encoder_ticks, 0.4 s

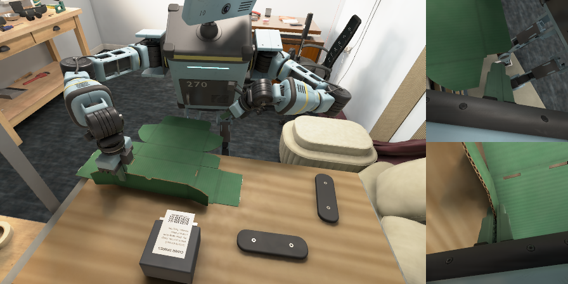R joints 126 36 -97 77 -85 88 -39, 606 -248 76, 0 0 -100, -98 18 0, 2. L joints 101 49 -71 133 113 -69 -43, 300 71 106, -35 -58 -73, -85 53 -1, 0. Torso joints 373. Base. Camera 1054 25 627, -75 1 -66, -2 100 3
3477,2462,949,2929,1086,3054,1606,2,3199,2608,1245,3565,3329,1263,1559,0,373,0,0,2048

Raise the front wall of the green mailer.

3476,2446,949,2922,1083,3052,1616,0,3198,2608,1245,3565,3329,1263,1558,0,373,0,0,2048
